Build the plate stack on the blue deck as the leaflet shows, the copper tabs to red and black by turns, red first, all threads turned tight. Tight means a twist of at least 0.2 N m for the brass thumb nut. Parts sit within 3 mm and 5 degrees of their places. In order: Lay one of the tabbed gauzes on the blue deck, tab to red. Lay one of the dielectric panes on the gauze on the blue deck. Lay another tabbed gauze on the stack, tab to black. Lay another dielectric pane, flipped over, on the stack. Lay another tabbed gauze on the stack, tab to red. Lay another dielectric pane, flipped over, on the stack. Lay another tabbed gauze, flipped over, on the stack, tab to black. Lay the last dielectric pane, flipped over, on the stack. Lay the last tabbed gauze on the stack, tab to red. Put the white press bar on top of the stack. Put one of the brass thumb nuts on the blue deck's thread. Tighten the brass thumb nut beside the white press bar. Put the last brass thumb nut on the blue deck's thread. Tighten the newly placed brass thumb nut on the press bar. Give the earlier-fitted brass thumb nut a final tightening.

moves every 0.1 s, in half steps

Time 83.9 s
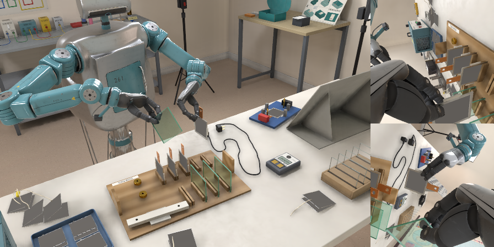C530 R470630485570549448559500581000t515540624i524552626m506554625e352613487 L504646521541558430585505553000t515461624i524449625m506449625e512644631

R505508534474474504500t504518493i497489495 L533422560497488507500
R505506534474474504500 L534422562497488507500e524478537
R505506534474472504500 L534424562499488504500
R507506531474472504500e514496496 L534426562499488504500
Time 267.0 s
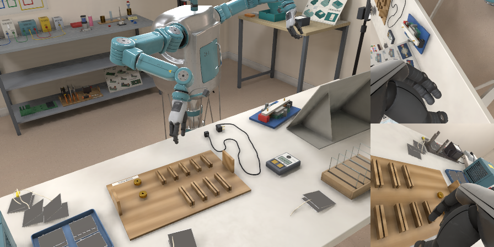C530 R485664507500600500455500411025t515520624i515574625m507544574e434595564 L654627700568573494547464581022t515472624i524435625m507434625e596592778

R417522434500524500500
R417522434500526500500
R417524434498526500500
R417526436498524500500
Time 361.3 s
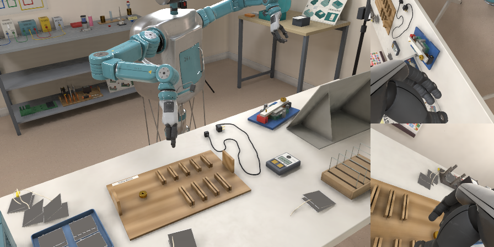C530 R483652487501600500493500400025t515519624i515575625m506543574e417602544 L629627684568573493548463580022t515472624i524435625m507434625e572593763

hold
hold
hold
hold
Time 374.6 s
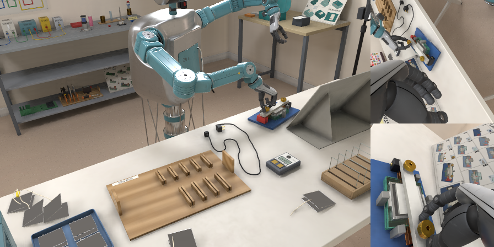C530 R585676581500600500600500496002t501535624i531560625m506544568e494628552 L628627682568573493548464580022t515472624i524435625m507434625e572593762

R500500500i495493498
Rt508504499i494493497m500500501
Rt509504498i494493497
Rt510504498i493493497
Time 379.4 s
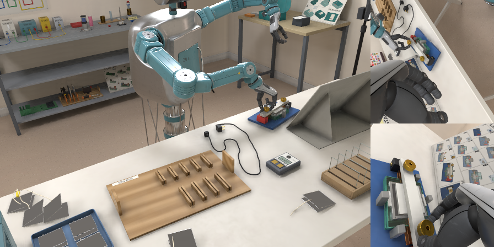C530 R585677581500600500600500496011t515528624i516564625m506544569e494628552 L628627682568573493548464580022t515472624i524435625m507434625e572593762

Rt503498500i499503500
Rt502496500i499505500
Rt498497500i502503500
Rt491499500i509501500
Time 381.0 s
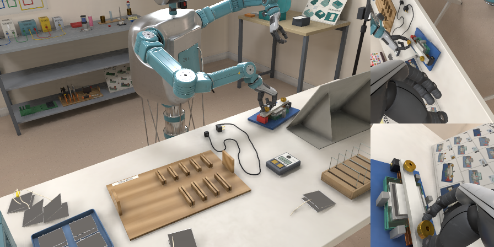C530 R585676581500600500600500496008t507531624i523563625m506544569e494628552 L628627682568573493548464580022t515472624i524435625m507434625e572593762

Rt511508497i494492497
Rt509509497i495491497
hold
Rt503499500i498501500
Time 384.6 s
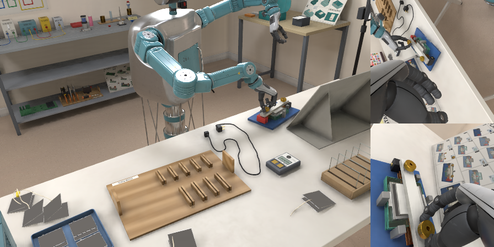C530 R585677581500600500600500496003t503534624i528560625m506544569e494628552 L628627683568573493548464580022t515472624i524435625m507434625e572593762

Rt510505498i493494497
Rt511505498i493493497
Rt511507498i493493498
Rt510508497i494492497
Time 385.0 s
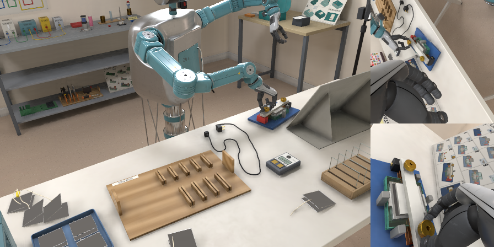C530 R585677581500600500600500496010t511530624i521564625m506544569e494628552 L628627682568573493548464580022t515472624i524435625m507434625e572593762

Rt509509497
Rt504500500i497500500
Rt502498500i498502500
Rt502496500i499504500
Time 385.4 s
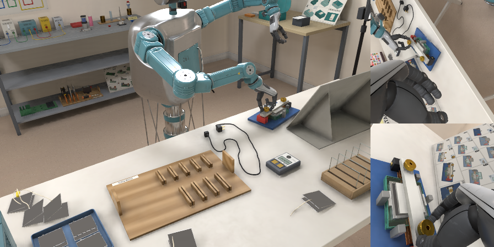C530 R585677581500600500600500496012t516528624i516566625m506544569e494628552 L628627682568573493548464580022t515472624i524435625m507434625e572593762

Rt499497499i501503499
Rt492499500i507501500
Rt486503500i513497500
Rt484507500i515494500
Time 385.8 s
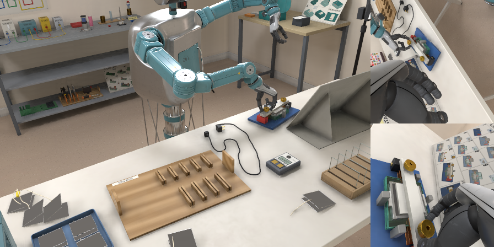C530 R585677581500600500600500496016t510525624i522568625m506544569e494628552 L628627682568573493548464580022t515472624i524435625m507434625e572593762

Rt490508500i510493500
Rt498509499i502492499
Rt505510499i496490498
Rt508510499i494490498
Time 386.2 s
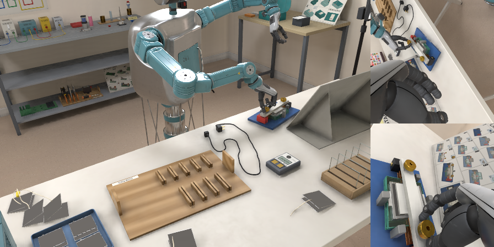C530 R585677581500600500600500496002t502535624i531560625m506544569e494628552 L628627682568573493548464580022t515472624i524435625m507434625e572593762

Rt508505500i495493498
Ri495493498
Rt508504499i494494497
Rt509504498i493494497
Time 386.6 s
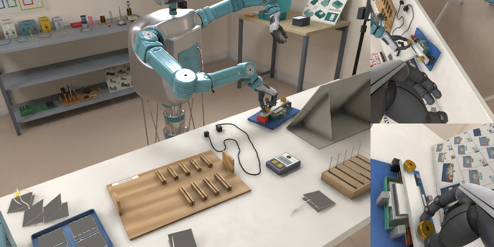C530 R585677581500600500600500496003t504534624i529560625m506544569e494628552 L628627682568573493548464580022t515472624i524435625m507434625e572593762

Rt511505498i493494497
Rt511506498i493493497
Rt511507497i494492497
Rt509509497i494491497
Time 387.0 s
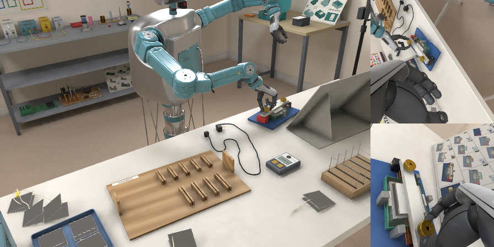C530 R585677581500600500600500496010t512529624i520565625m506544569e494628552 L628627682568573493548464580022t515472624i524435625m507434625e572593762

Rt508510497
Rt503499500i497501500
Rt502496500i499504500
Ri500504500
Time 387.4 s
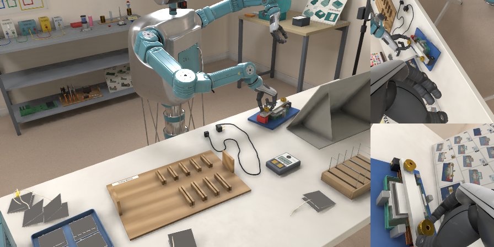C530 R585677581500600500600500496013t517528624i515566625m506544569e494628552 L628627682568573493548464580022t515472624i524435625m507434625e572593762

Rt495498500i504503500
Rt488501500i511499500
Rt483505500i515495500
Rt486507500i513493500
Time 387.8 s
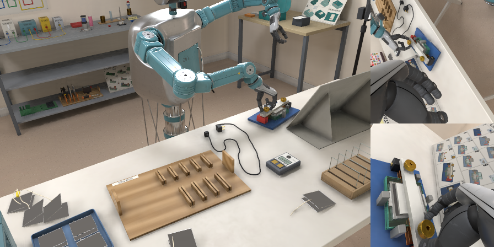C530 R585677581500600500600500496015t506526624i525567625m506544569e494628552 L628627682568573493548464580022t515472624i524435625m507434625e572593762

Rt494509499i505492499
Rt503510499i498491498
Rt508511499i495490498
Rt509506500i495492498
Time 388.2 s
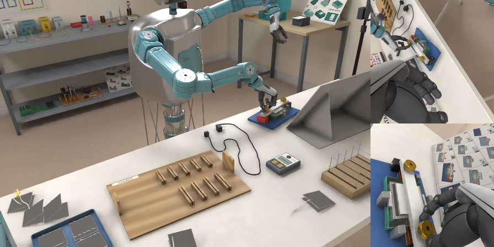C530 R585677581500600500600500496002t502535624i530560625m506544569e494628552 L628627683568573493548464580022t515472624i524435625m507434625e572593762

Ri495493498
Rt508504499i494494498
Rt509504498i494494497
Rt510505498i493494497
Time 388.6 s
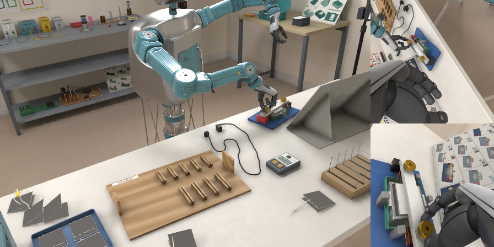C530 R585677581500600500600500496004t504533624i527561625m506544569e494628552 L628627683568573493548464580022t515472624i524435625m507434625e572593762

Rt511506498i493493497
Rt511507498i493493498
Rt510508497i494492497
Rt508509497
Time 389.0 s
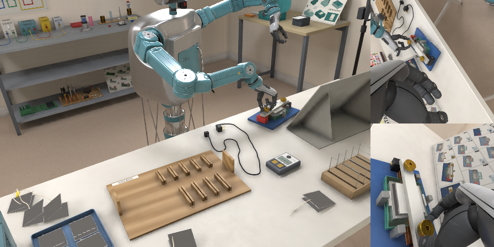C530 R585677581500600500600500496011t513529624i518565625m506544569e494628552 L628627682568573493548464580022t515472624i524435625m507434625e572593762

Rt504500500i497500500
Rt503497500i499503500
Rt502496500i499504500
Rt498497500i502503500
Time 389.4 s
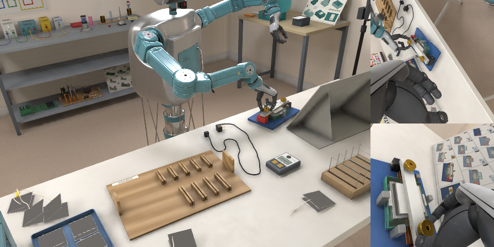C530 R585677581500600500600500496015t517526624i515567625m506544569e494628552 L628627682568573493548464580022t515472624i524435625m507434625e572593762

Rt490499500i508501500
Rt485504500i514496500
Rt485508500i515493500
Rt491509499i508492499
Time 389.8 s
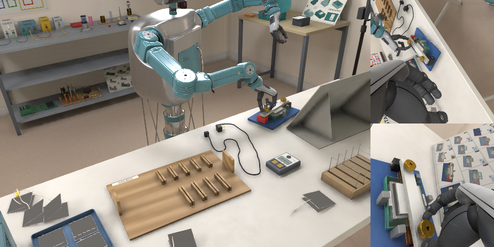C530 R585677581500600500600500496012t503528624i529565625m506544569e494628552 L628627682568573493548464580022t515472624i524435625m507434625e572593762

Rt499509499i500492499
Rt506510499i495490498
Rt507509499i494490498
Rt508505500i495493498
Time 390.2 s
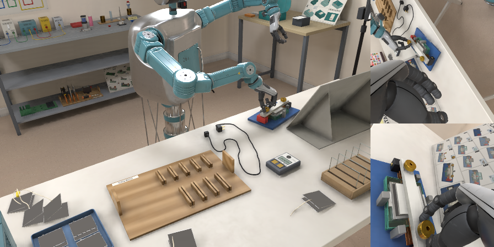C530 R585677581500600500600500496002t502535624i530560625m506544569e494628552 L628627683568573493548464580022t515472624i524435625m507434625e572593762

hold
Rt509504499i494494497
Rt510504498i493494497
Rt511505498i493494497
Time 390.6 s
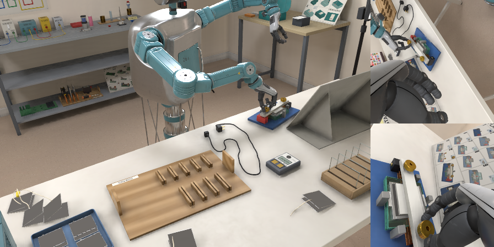C530 R585677581500600500600500496006t505533624i525563625m506544569e494628552 L628627682568573493548464580022t515472624i524435625m507434625e572593762

Rt511506498i493493497
Rt511508497i494492497
Rt509509497i495491497
Rt508509497
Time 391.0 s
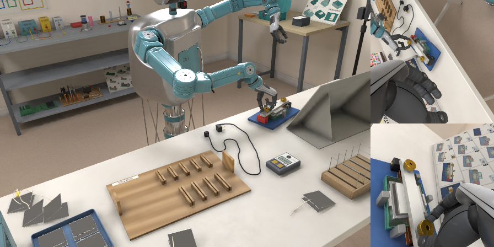C530 R585677581500600500600500496011t514529624i517565625m506544569e494628552 L628627682568573493548464580022t515472624i524435625m507434625e572593762

Rt503499500i498501500
Rt502496500i499504500
Rt499496500i500504500
Rt494498500i506502500
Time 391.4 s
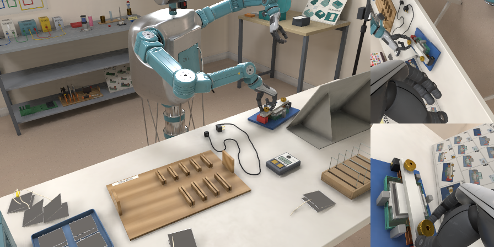C530 R585677581500600500600500496015t517526624i515567625m506544569e494628552 L628627682568573493548464580022t515472624i524435625m507434625e572593762

Rt487502500i512498500
Rt484506500i515494500
Rt488508500i511493500
Rt496509499i504492499
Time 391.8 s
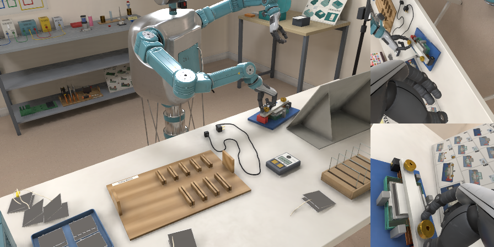C530 R585677581500600500600500496010t501529624i530564625m506544569e494628552 L628627682568573493548464580022t515472624i524435625m507434625e572593762

Rt504510499i497491498
Rt507510499i494490498
Rt508505500i495492498
Ri495493498
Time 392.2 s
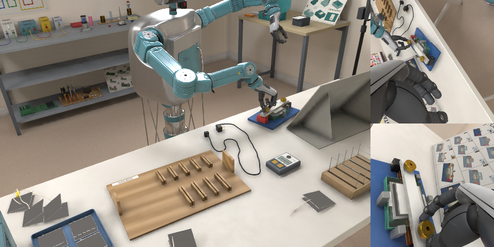C530 R585677581500600500600500496002t502535624i529560625m506544569e494628552 L628627683568573493548464580022t515472624i524435625m507434625e572593762

Rt509504499i495494497
Rt509504498i493494497
Rt510505498i493494497
Rt511506498i493493497
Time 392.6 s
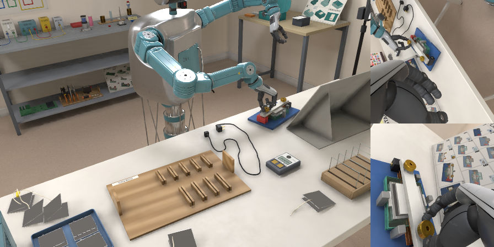C530 R585677581500600500600500496007t507531624i524563625m506544569e494628552 L628627683568573493548464580022t515472624i524435625m507434625e572593762

Rt511507498i494492497
Rt510508497i494492497
Rt508509497
Rt504500500i497500500
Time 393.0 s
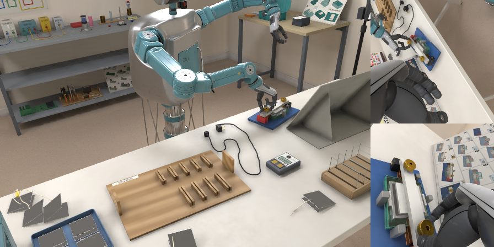C530 R585677581500600500600500496011t516529624i516565625m506544569e494628552 L628627682568573493548464580022t515472624i524435625m507434625e572593762

Rt502497500i499503500
Rt501496500i499504500
Rt496497500i503503500
Rt490500500i510500500
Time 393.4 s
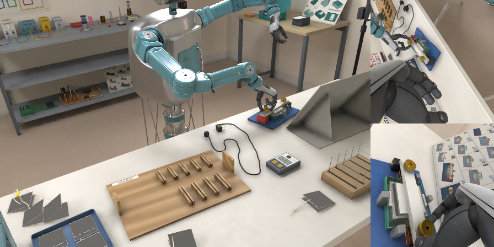C530 R585677581500600500600500496016t517525624i515568625m506544569e494628552 L628627682568573493548464580022t515472624i524435625m507434625e572593762

Rt484505500i515496500
Rt485508500i514493500
Rt493508499i507492499
Rt501509499i499491499
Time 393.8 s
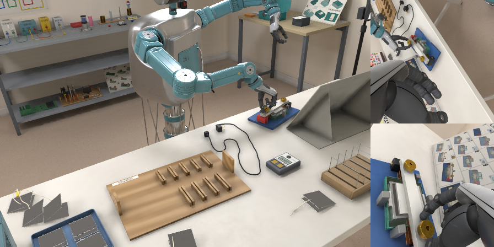C530 R585677581500600500600500496009t500530624i531564625m506544569e494628552 L628627682568573493548464580022t515472624i524435625m507434625e572593762

Rt507510499i494490498
Rt508507500
Rt508505500i495493498
Rt508505499
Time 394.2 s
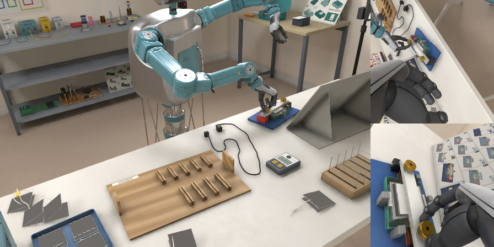C530 R585677581500600500600500496003t503535624i529560625m506544569e494628552 L628627683568573493548464580022t515472624i524435625m507434625e572593762

Rt509505498i494494497
Rt510505498i493494497
Rt511505498i493494497
Rt511507498i493493497
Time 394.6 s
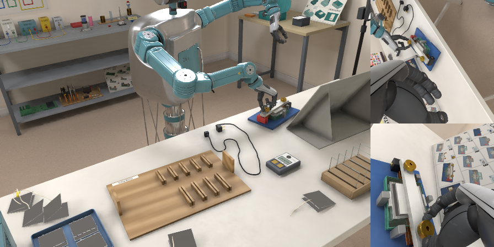C530 R585677581500600500600500496008t508531624i523563625m506544569e494628552 L628627682568573493548464580022t515472624i524435625m507434625e572593762

Rt510508497i494492497
Rt509509497i495491497
Rt505500500i497500500
Rt503498500i498502500
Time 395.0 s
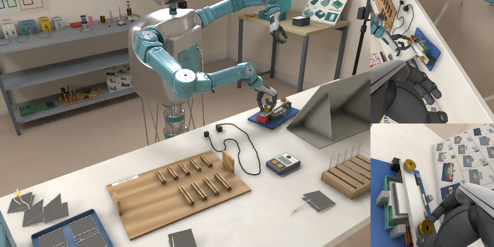C530 R585677581500600500600500496011t516528624i516565625m506544569e494628552 L628627682568573493548464580022t515472624i524435625m507434625e572593762

Rt502496500i499504500
Rt499497500i501503500
Rt492499500i507501500
Rt485503500i513497500
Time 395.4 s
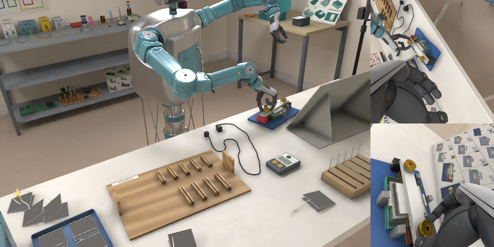C530 R585677581500600500600500496017t515525624i517569625m506544569e494628552 L628627682568573493548464580022t515472624i524435625m507434625e572593762

Rt484507500i515494500
Rt490508499i510493499
Rt498509499i502492499
Rt505510499i496490498
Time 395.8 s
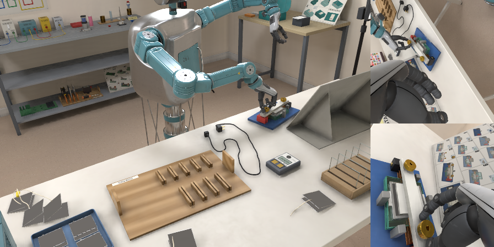C530 R585677581500600500600500496005t500533624i531561625m506544569e494628552 L628627682568573493548464580022t515472624i524435625m507434625e572593762

Rt507510499i494490498
Rt508505500i495493498
Ri495494498
R500502498t509504499i494494497
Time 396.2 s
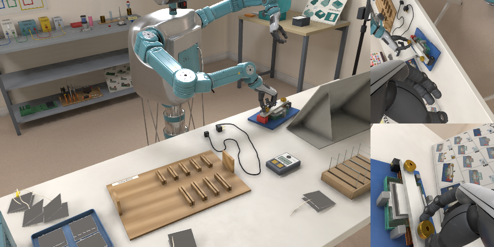C530 R585677581500600500600500496003t503534624i529560625m506544569e494628552 L628627683568573493548464580022t515472624i524435625m507434625e572593762

Rt509504498i493494497
Rt510505498i493494497
Rt511506497i493493497
Rt511508497i494492497
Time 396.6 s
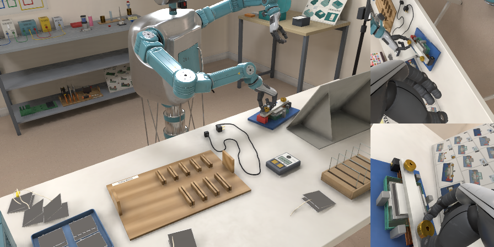C530 R585677581500600500600500496008t508530624i523564625m506544569e494628552 L628627683568573493548464580022t515472624i524435625m507434625e572593762

Ri495491497
Rt507510498i497491498
Rt503499500i498501500
Rt502496500i499504500
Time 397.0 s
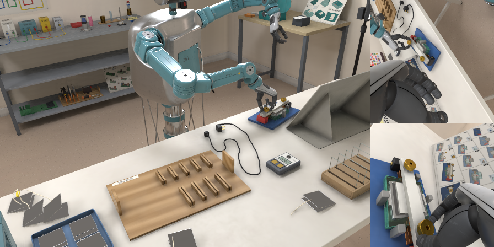C530 R585677581500600500600500496012t516528624i515565625m506544569e494628552 L627627682568573493548464580022t515472624i524435625m507434625e572593762

Rt501496500i500504500
Rt495498500i504503500
Rt488501500i511499500
Rt484506500i515495500
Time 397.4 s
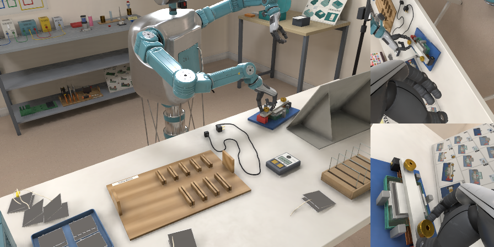C530 R585677581500600500600500496017t512525624i520569625m506544569e494628552 L628627682568573493548464580022t515472624i524435625m507434625e572593762

Rt486508500i513493500
Rt494509499i505492499
Rt503509499i498491498
Rt507510499i494490498
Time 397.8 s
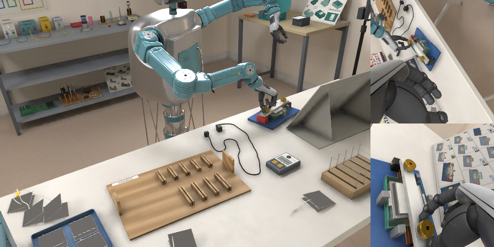C530 R585677581500600500600500496003t501535624i531560625m506544569e494628552 L628627682568573493548464580022t515472624i524435625m507434625e572593762

R500500500t508506500
Rt508504500i495493498
Ri495493497
Rt509504498i494494497
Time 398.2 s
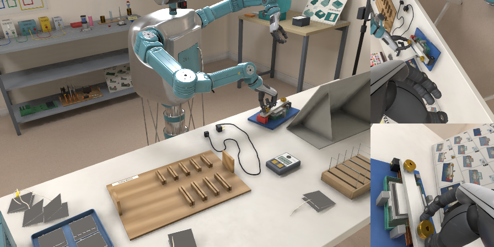C530 R585677581500600500600500496003t503534624i529560625m506544569e494628552 L628627682568573493548464580022t515472624i524435625m507434625e572593762

Rt510505498i493494497
Rt511505498i492493497
Rt511507498i493493498
Rt510508497i494492497
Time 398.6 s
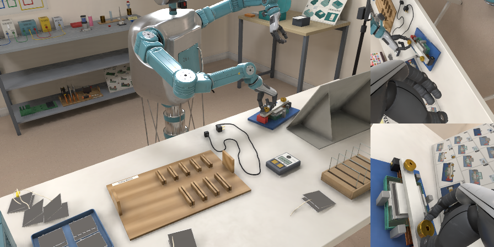C530 R585677581500600500600500496009t509530624i521564625m506544569e494628552 L628627682568573493548464580022t515472624i524435625m507434625e572593762

Rt509509497
Rt505500500i497500500
Rt503497500i499503500
Rt502496500i499504500
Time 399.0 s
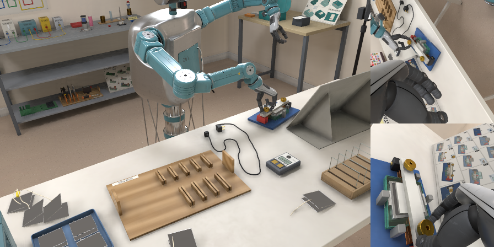C530 R585677581500600500600500496012t516528624i515566625m506544569e494628552 L628627682568573493548464580022t515472624i524435625m507434625e572593762

Rt498497499i502503499
Rt490500500i508501500
Rt485504500i514497500
Rt484507500i514493500
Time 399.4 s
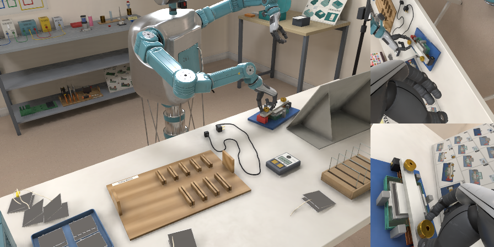C530 R585677581500600500600500496016t508526624i523568625m506544569e494628552 L628627682568573493548464580022t515472624i524435625m507434625e572593762

Rt491508500i508492500
Rt500509499i501491499
Rt506510499i495490498
Rt508510499i494490498
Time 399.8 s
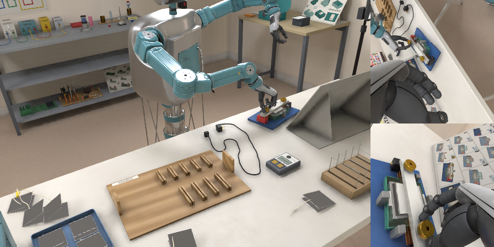C530 R585677581500600500600500496002t502535624i531560625m506544569e494628552 L628627682568573493548464580022t515472624i524435625m507434625e572593762

Rt508505500i495493498
Ri495493498
Rt509504499i494494497
Rt510504498i493494497
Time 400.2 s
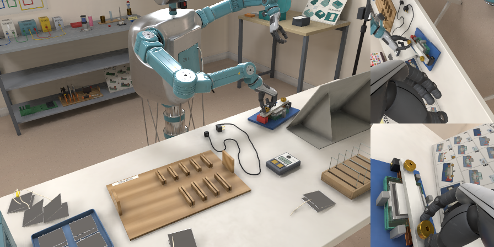C530 R585677581500600500600500496004t504534624i528561626m506544569e494628552 L628627682568573493548464580022t515472624i524435625m507434625e572593762

Rt511505498i493494497
Rt511506498i493493497
Rt511508497i494492497
Rt509509497i495491497
